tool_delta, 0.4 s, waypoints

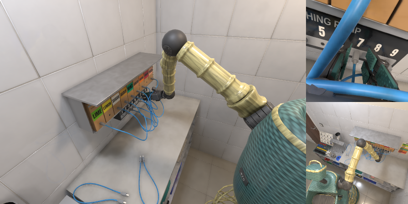R -79 663 1035, -83 37 43, 46 -1 89, 32. Base. Camera 919, -1 57 82, 100 2 0

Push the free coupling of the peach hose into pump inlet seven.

R499501489500500500500 B500500500
